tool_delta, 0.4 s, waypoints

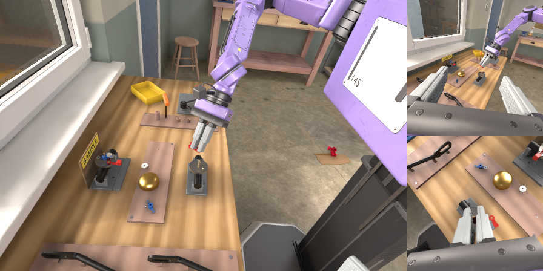R 29 405 454, -29 83 -48, -85 0 52, 11. L 140 243 71, -43 10 90, 90 5 43, 94. Camera 1272, 7 63 78, 99 -11 0

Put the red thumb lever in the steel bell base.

R490458500522500468489 L500500500500500500500
